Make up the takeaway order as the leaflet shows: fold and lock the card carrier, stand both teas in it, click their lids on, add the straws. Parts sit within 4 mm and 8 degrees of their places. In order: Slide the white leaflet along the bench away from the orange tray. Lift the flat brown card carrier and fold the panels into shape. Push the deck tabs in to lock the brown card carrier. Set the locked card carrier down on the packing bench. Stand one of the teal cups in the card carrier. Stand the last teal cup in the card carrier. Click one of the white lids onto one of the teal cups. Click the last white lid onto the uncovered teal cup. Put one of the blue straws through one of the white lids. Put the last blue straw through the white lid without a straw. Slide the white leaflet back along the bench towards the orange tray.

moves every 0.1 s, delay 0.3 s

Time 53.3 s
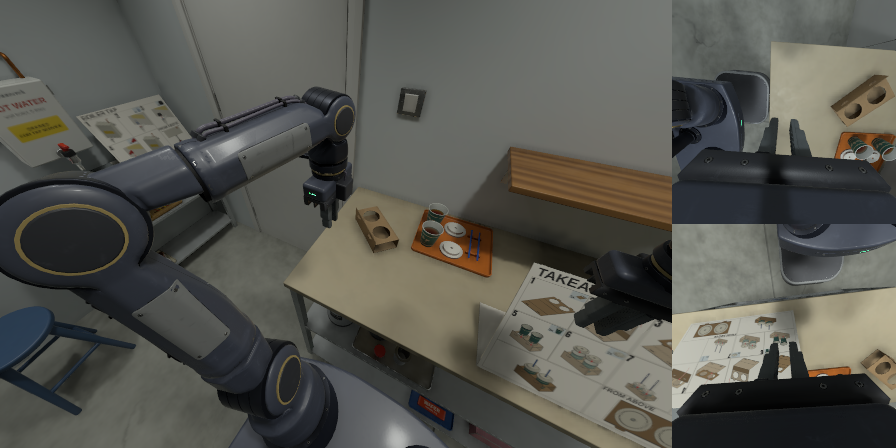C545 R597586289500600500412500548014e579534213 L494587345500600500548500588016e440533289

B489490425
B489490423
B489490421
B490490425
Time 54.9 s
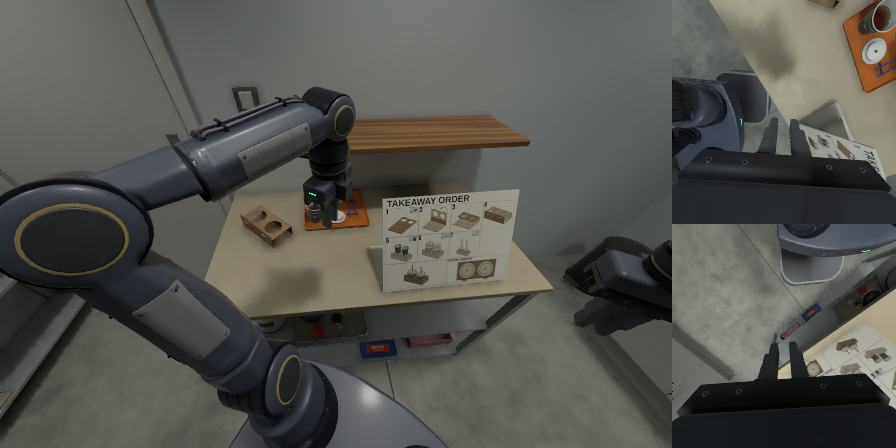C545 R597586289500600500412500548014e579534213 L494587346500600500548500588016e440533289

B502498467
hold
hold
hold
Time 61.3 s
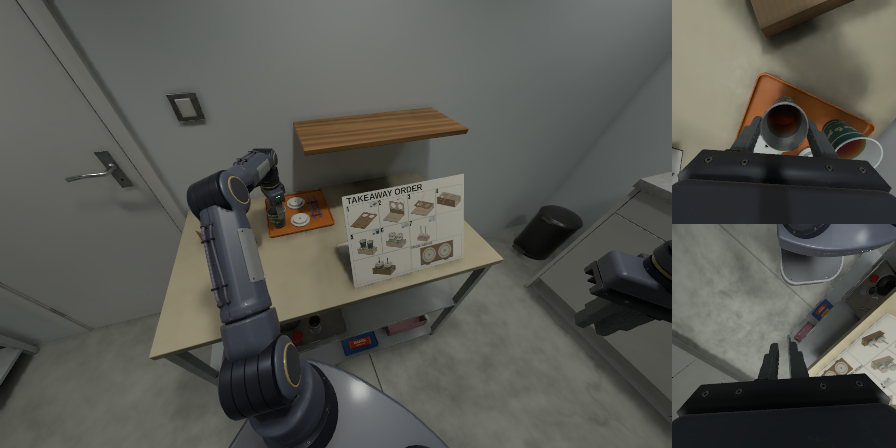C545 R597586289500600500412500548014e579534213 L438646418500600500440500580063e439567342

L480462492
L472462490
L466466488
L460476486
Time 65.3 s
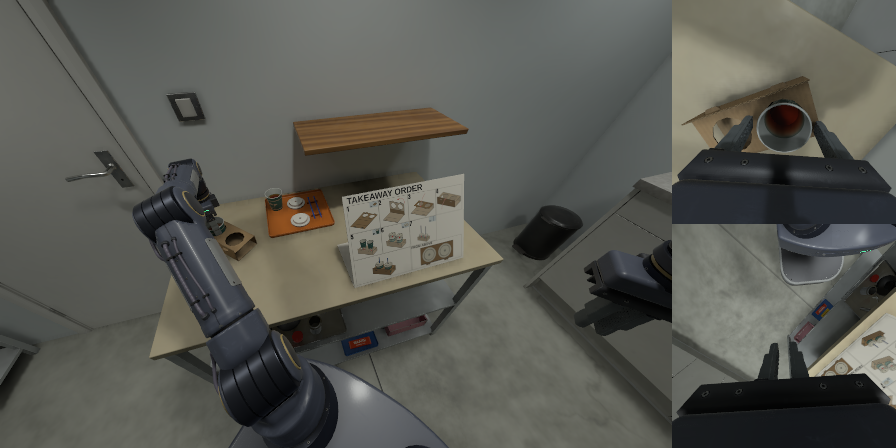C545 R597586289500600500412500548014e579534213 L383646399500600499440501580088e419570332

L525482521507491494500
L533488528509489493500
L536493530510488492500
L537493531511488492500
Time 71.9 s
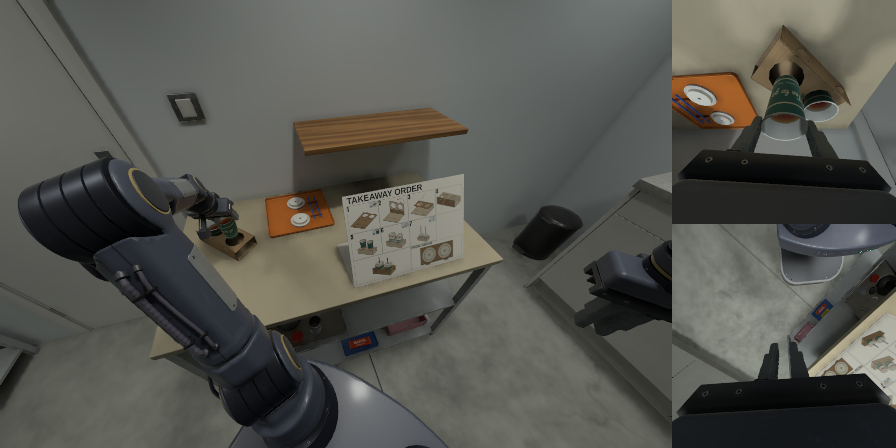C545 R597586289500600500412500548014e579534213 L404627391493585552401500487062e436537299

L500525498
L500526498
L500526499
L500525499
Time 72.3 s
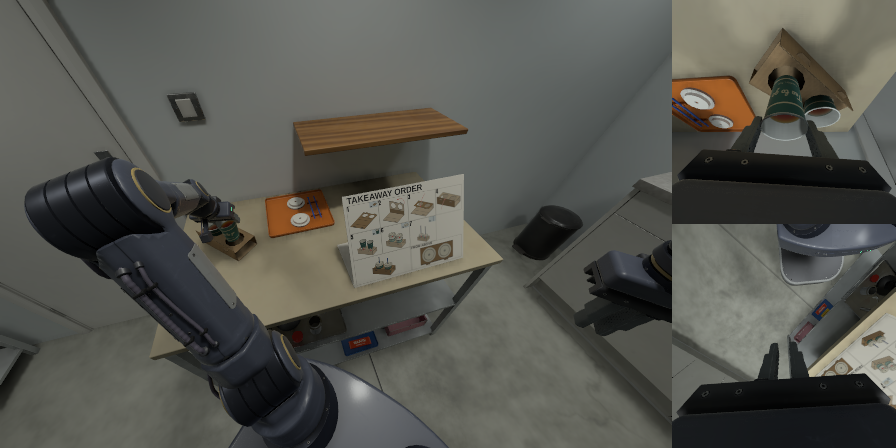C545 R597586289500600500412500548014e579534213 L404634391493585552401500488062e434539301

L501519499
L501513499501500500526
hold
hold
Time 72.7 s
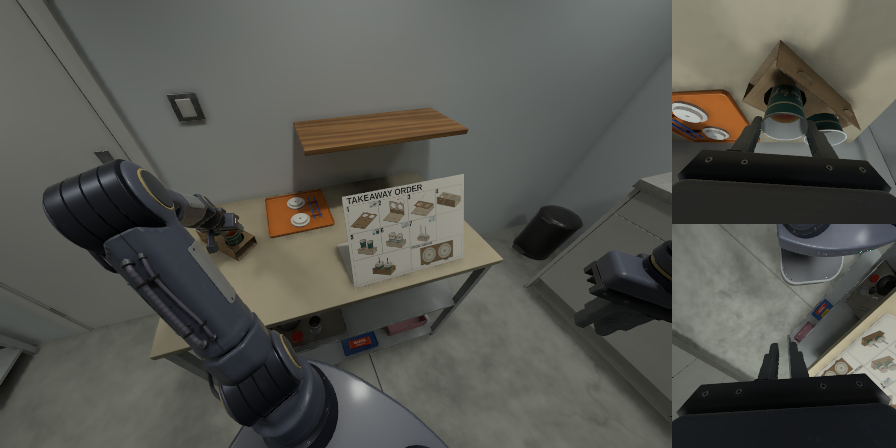C545 R597586289500600500412500548014e579534213 L404644391493585552401500487062e431542306

L500499499
hold
hold
hold
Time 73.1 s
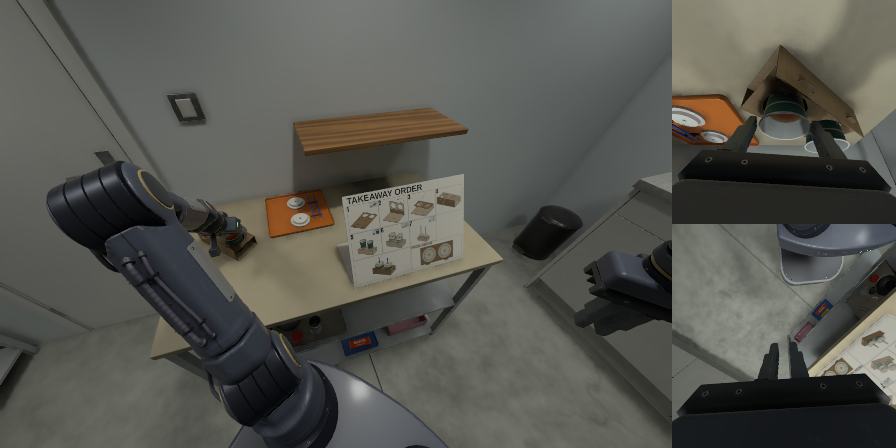C545 R597586289500600500412500548014e579534213 L404646391493585553401500488088e430543306

hold
L501489494
L503479491500500500484
L511476495499503500500
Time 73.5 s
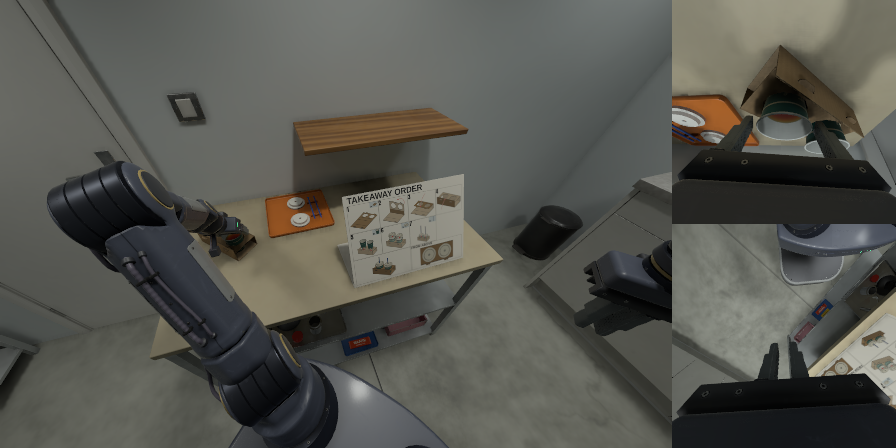C545 R597586289500600500412500548014e579534213 L404646391493585553401500488088e430543306

L522481504497506500500
L533491515496509501500
L540500523496511501500
L543505527495512500500
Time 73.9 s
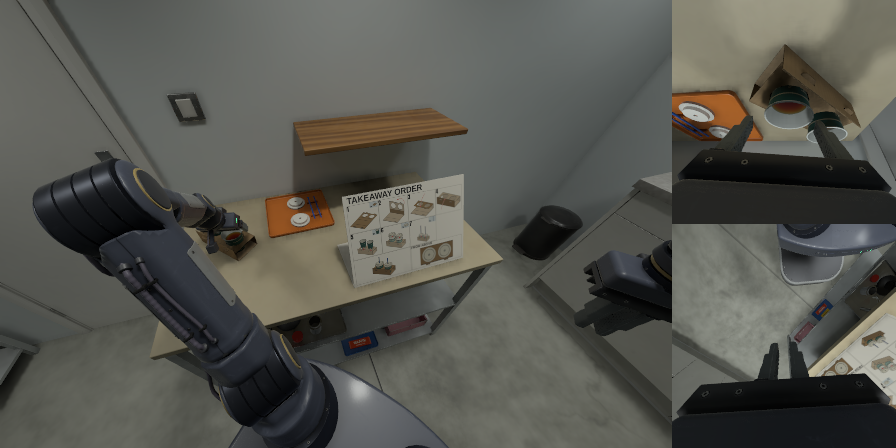C545 R597586289500600500412500548014e579534213 L408638390495586551400500492088e434539302

L543504527495512500500
L544504527496512501500
L545504527496512501500e502514526
L545504527495512501500e503516528
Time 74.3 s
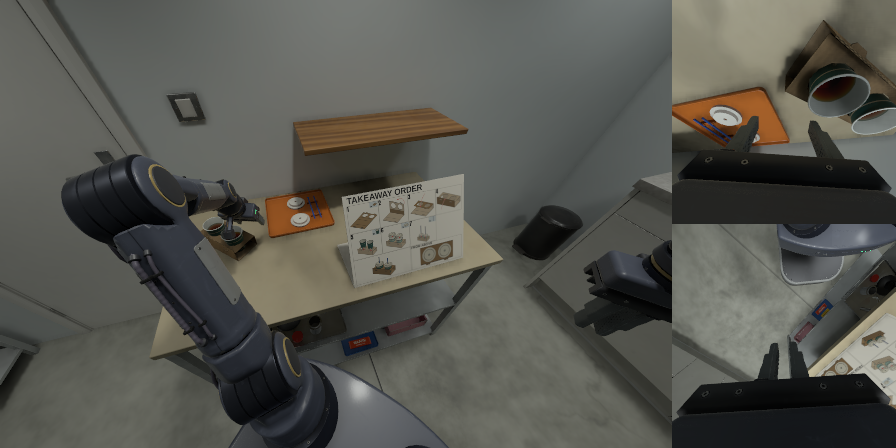C545 R597586289500600500412500548014e579534213 L427639402503589545401499510072e434542310

L542504526495512500500e506516529
L541503526496512500500
L540504524496511500500
L534503520497509501500
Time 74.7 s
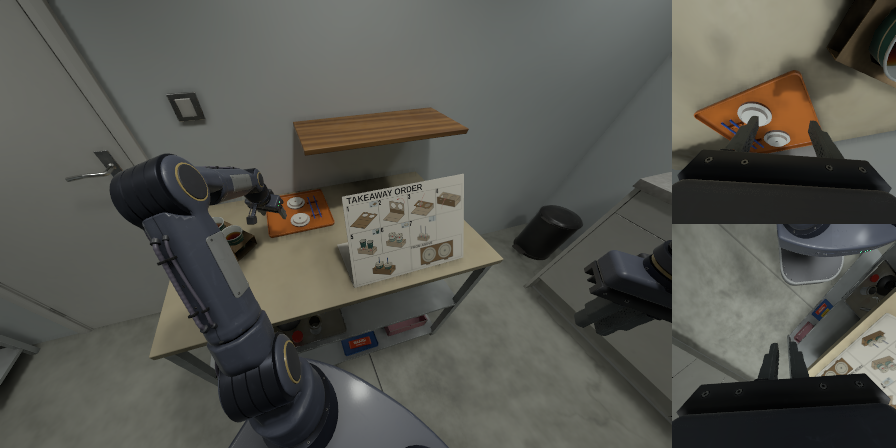C545 R597586289500600500412500548014e579534213 L443641412509592538403499525072e436548321

L524502514498507501500
L512500507499504500500
hold
hold
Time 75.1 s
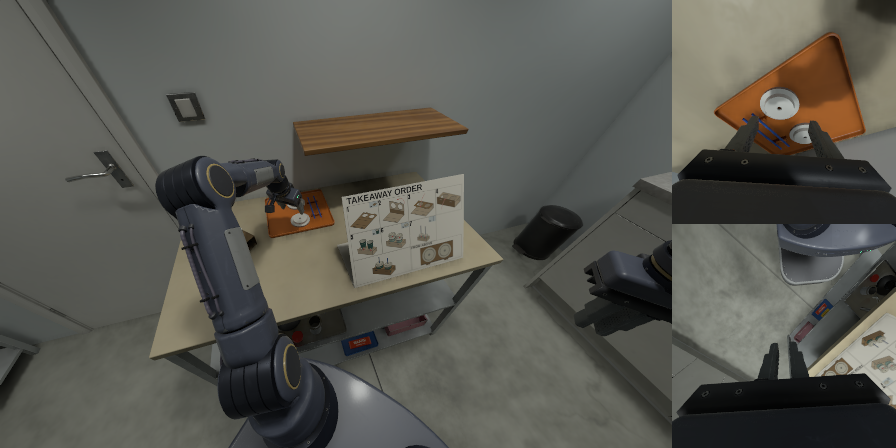C545 R597586289500600500412500548014e579534213 L457643421513594531408500538072e440554331

hold
hold
L500499499
hold
hold
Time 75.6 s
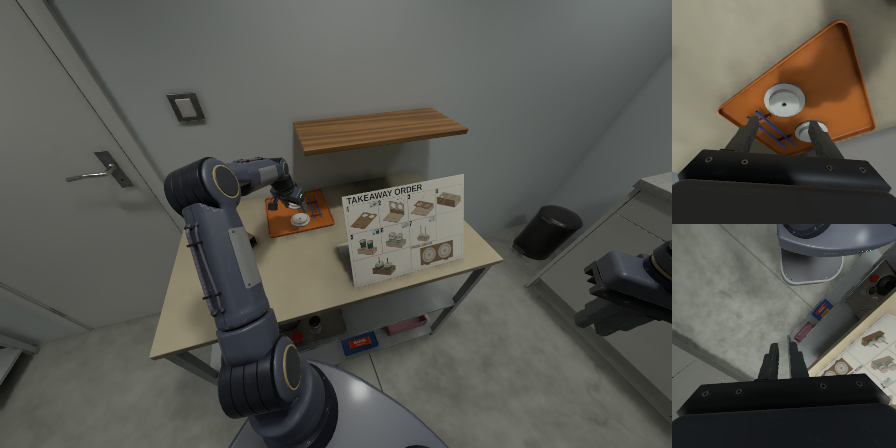C545 R597586289500600500412500548014e579534213 L457643422513594531408500539072e440555332

L501510502
L503521505
L503530508
L504531508
L503527507
L503521505
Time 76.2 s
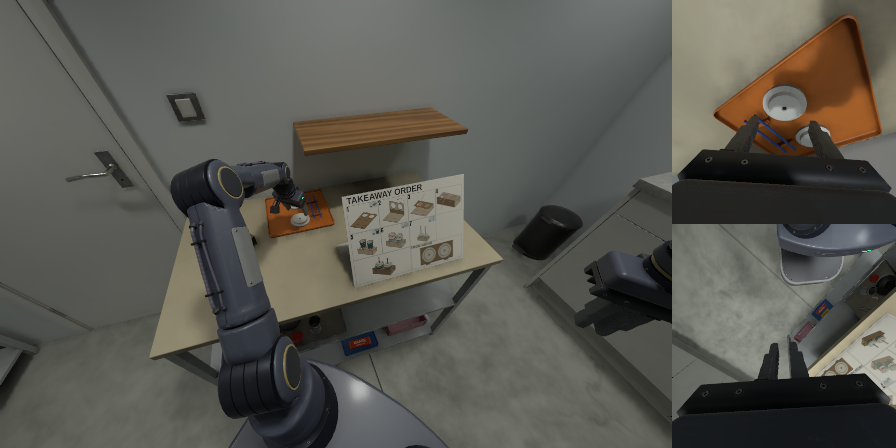C545 R597586289500600500412500548014e579534213 L458650424513594531408500539072e441559336

L501510502
hold
L500501499
L500501499500500500484
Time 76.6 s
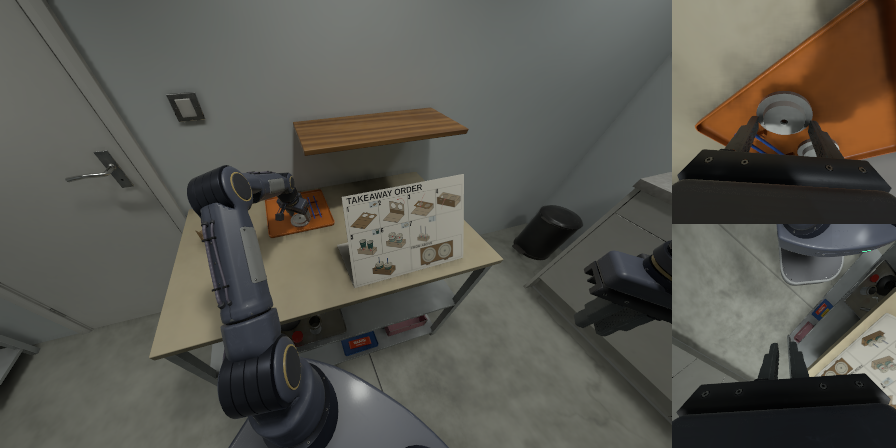C545 R597586289500600500412500548014e579534213 L459659426513594531408500539071e442564341

hold
hold
hold
hold
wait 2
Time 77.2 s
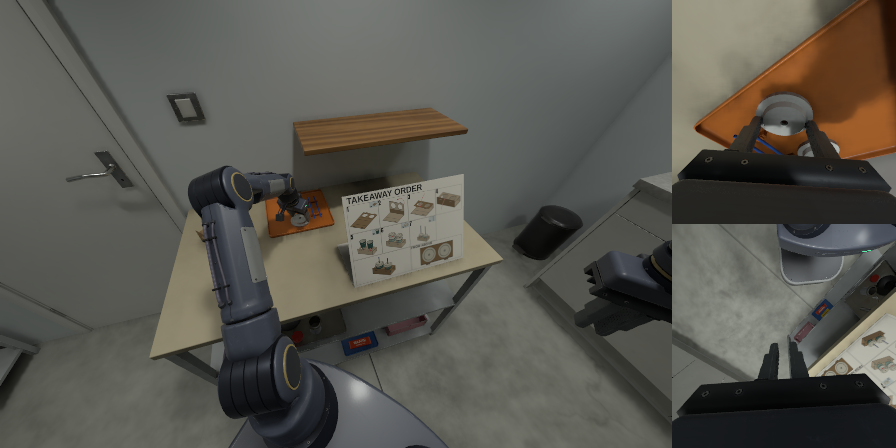C545 R597586289500600500412500548014e579534213 L459659426513594532408500539058e442564341

hold
L498489498500498500500
L494477497500496500500
L487462496500491500500
L479456493500487500500
L475453492500484500500
L472455491500483500500
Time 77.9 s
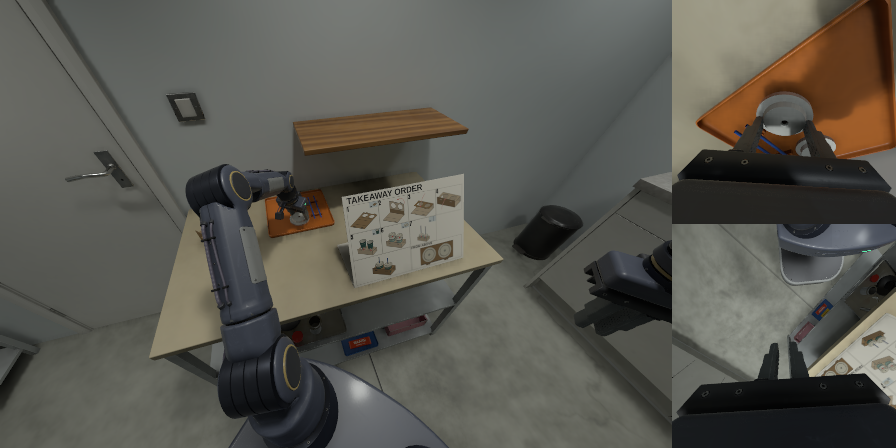C545 R597586289500600500412500548014e579534213 L457651425511594532406500533058e442560337

L467460490500482500500
L461466488500482500500
L456476485500482500500
L452484484500482500500
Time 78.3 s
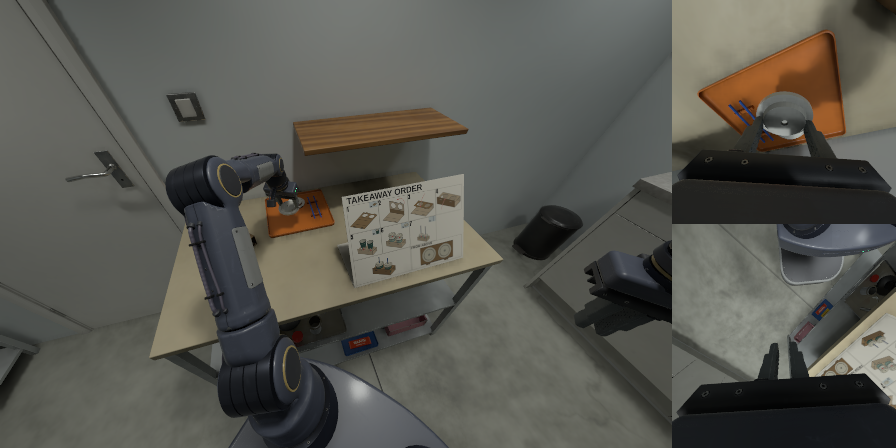C545 R597586289500600500412500548014e579534213 L447635423504594534401500513058e442551328

L449492483500483500500
L447497483500483500500
L448499482500483501500
L449500482500484501500
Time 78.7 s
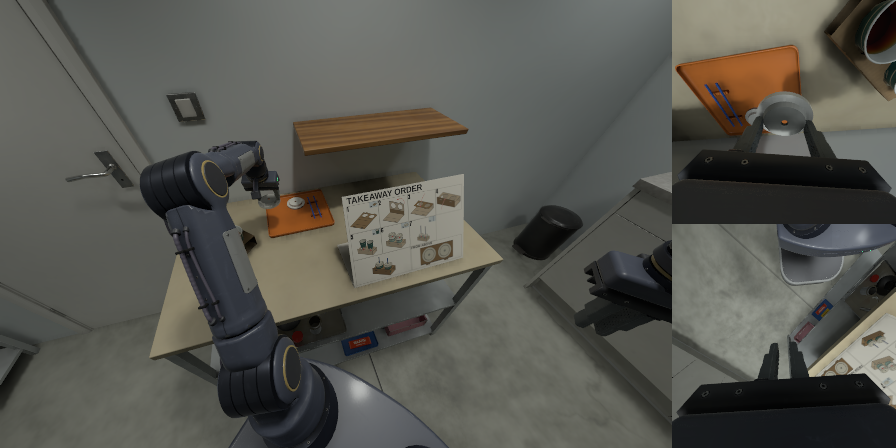C545 R597586289500600500412500548014e579534213 L426626416495594534401500484058e439547322

L449501483500484500500
L447502482500483500500
L450504483500484500500
L453506483500485500500
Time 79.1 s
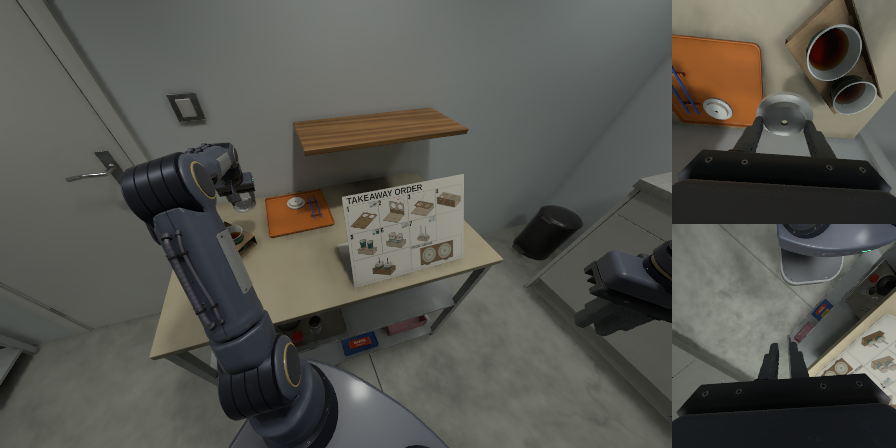C545 R597586289500600500412500548014e579534213 L405626409487594532408500462058e436547320

L462506486500488501500
L472506489500491501500
L486502495500495500500
hold
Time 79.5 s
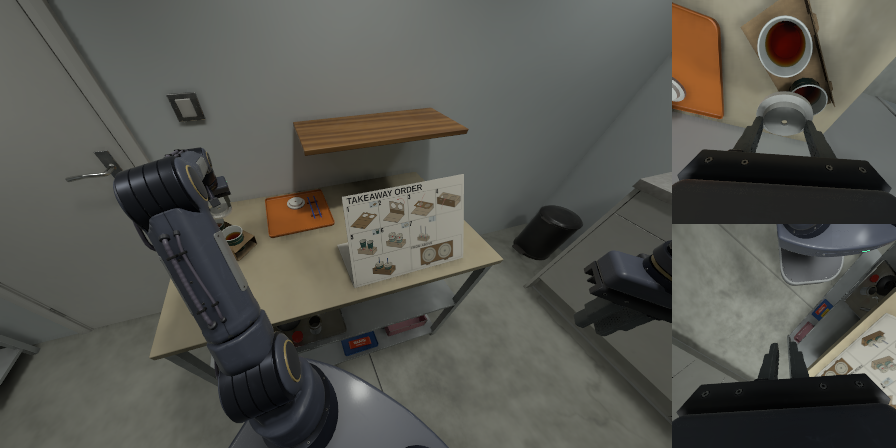C545 R597586289500600500412500548014e579534213 L387629403481594528417500445058e433549320

L500499499
hold
hold
hold
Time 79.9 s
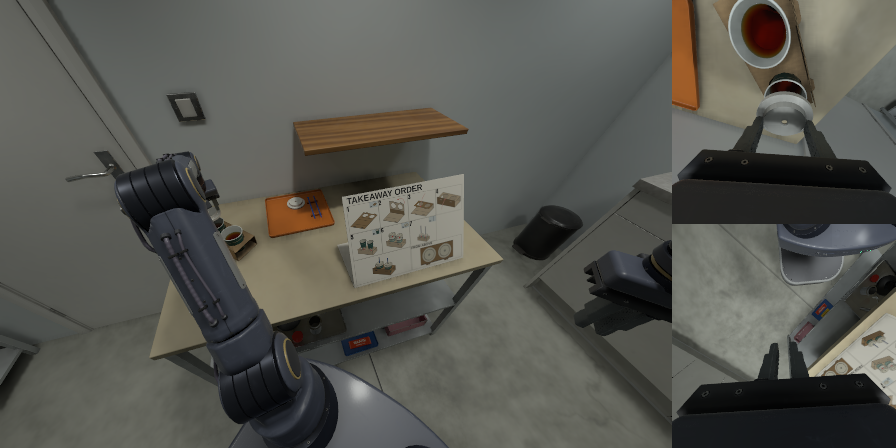C545 R597586289500600500412500548014e579534213 L382630401479594527420500439058e432550321

hold
L499505498502500498500
L498511497504500495500
L497514496505500494500
L498512497505500494500
L499510498
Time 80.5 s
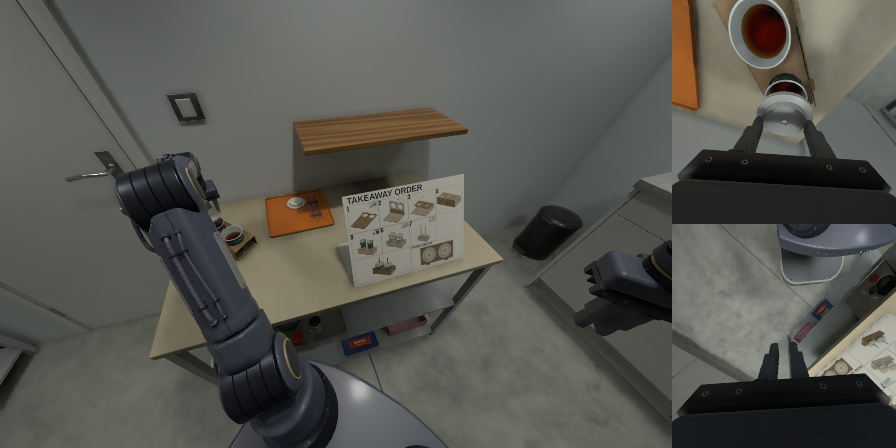C545 R597586289500600500412500548014e579534213 L382632401482594529420504440058e431550321

L500508498
L500505498502500497500
L500503498504500494500
L501501500504500495500
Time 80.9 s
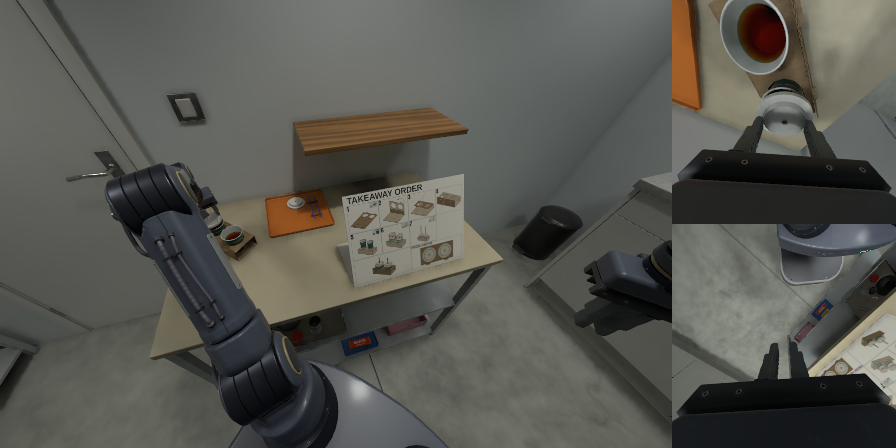C545 R597586289500600500412500548014e579534213 L381637400487593533421510440058e428551320

L504500502502500499500
L504501502498500504500
L503502501494500508500
L502503500493500509500
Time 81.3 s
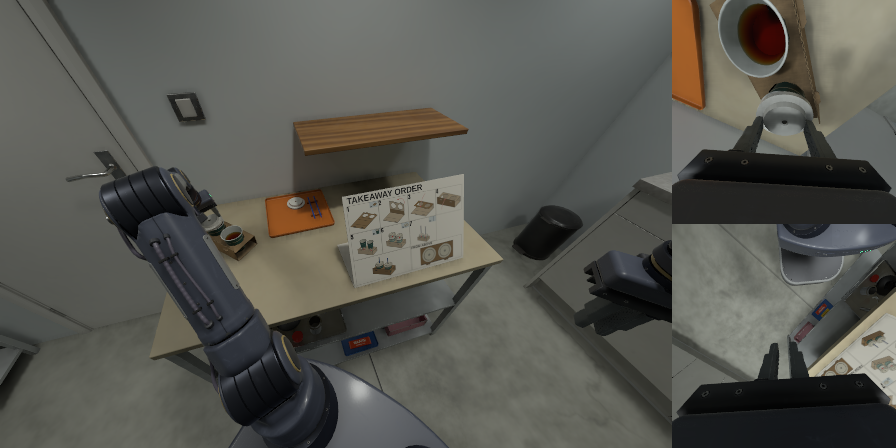C545 R597586289500600500412500548014e579534213 L382639401492593537421517440058e426552320

L501503500494500509500
L500503499496500506500
L500501498e500501501
L499500497
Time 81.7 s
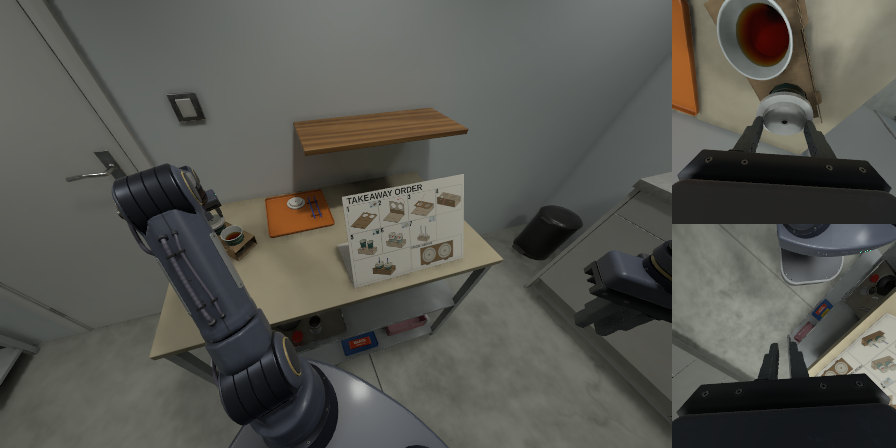C545 R597586289500600500412500548014e579534213 L382640401483594530420505440058e430552323

L498500497
hold
hold
L499503499
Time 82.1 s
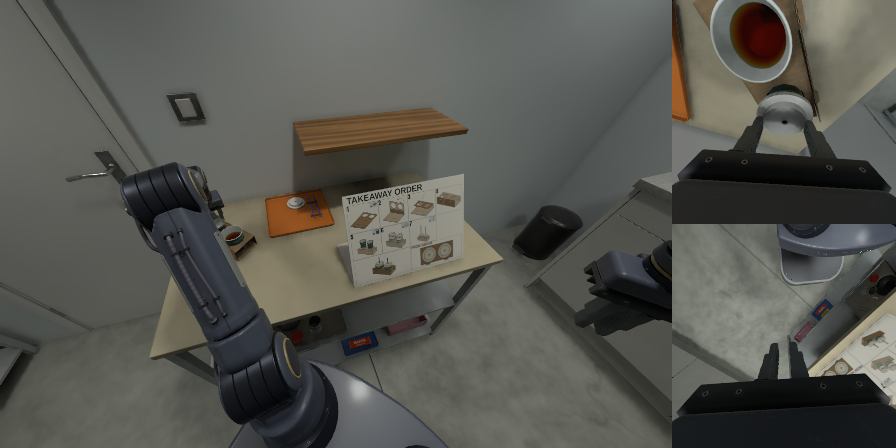C545 R597586289500600500412500548014e579534213 L382640401479594527420500440058e430552323

L500505499
L500508499
L500511499
L500514499
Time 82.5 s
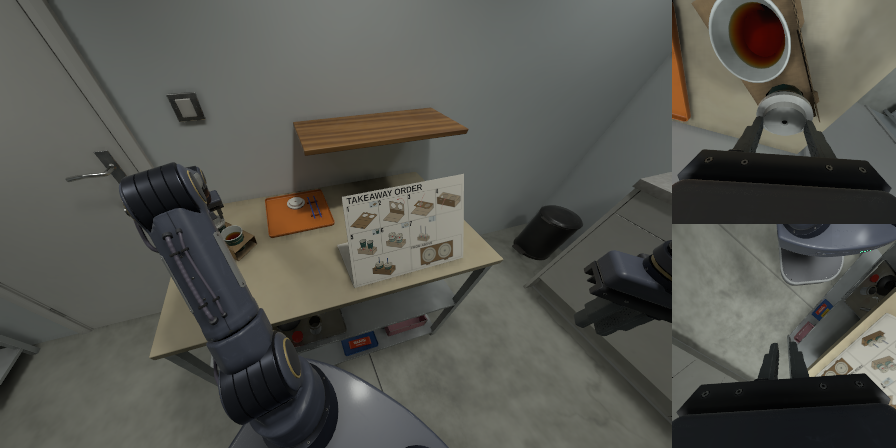C545 R597586289500600500412500548014e579534213 L382640401479594528420500440058e430552324

L500516498
L500516498
L500515498
L500511498
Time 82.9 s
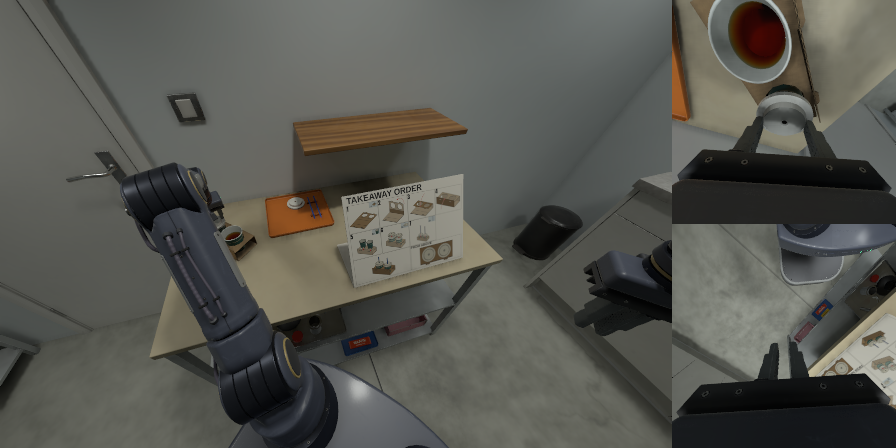C544 R597586289500600500412500548014e579534214 L382641402479593529420500440058e430553324

L499507498
L499503499
L500500499499500499512
hold
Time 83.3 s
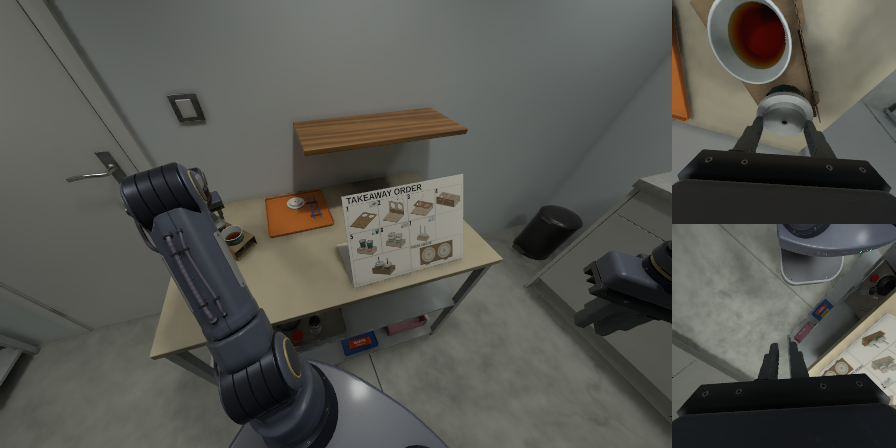C544 R597586289500600500412500548014e579534213 L382640401479593528420500440058e430552324

hold
hold
hold
hold
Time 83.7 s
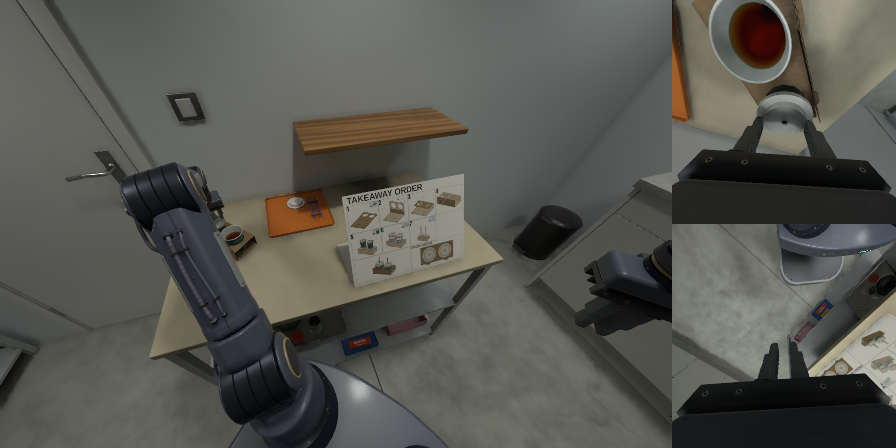C545 R597586289500600500412500548014e579534213 L382640401479594528420500440058e430552323

L500500498
hold
hold
L500500499
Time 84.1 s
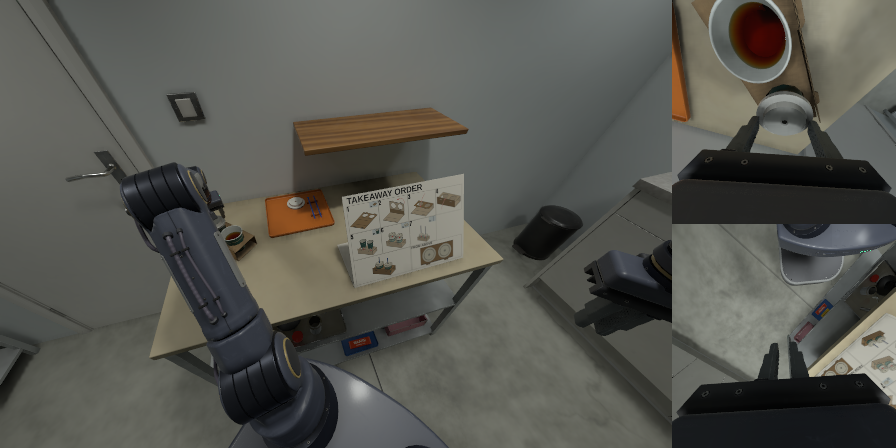C545 R597586289500600500412500548014e579534213 L382640401479594528420500440070e430552323

hold
L500498498
L502489497
L506480497500501500503
L519481506501505501500
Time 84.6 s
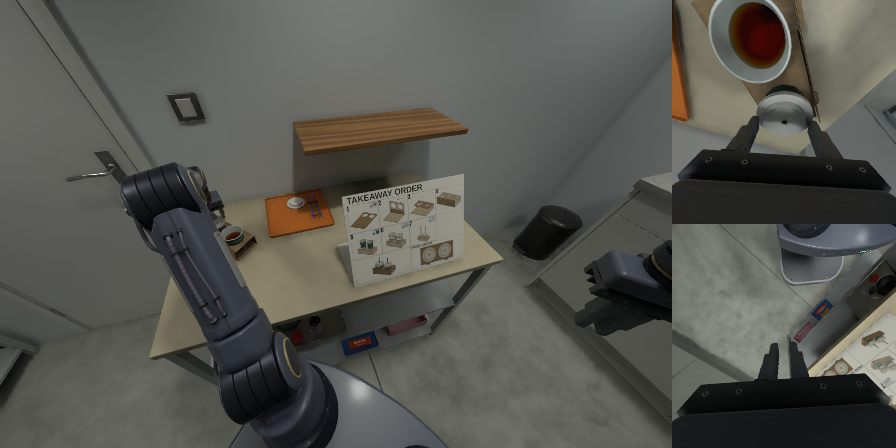C545 R597586289500600500412500548014e579534213 L382640401480594527420500440070e430552323

L531490517503510501500
L541500526504513501500
L544504528504515501500
L544506529504515501500
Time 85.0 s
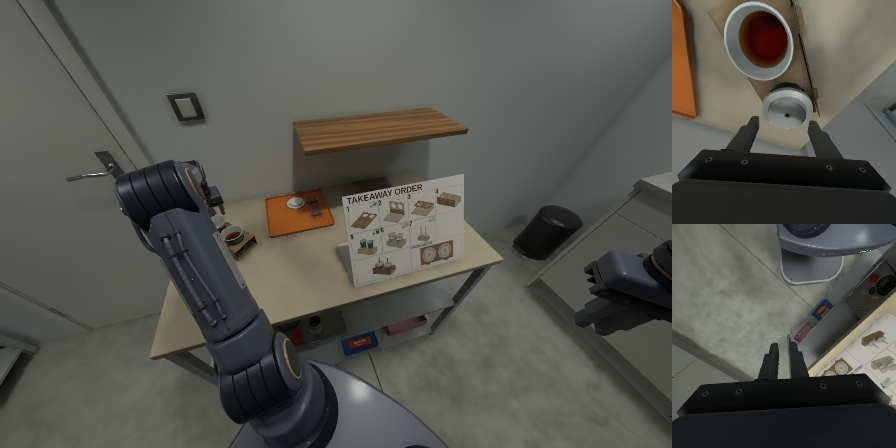C545 R597586289500600500412500548014e579534213 L387635402480594529418500443070e433549321

L544506529504515501500
L544506529504515501500
L544506529504515501500
L544506529505515500500
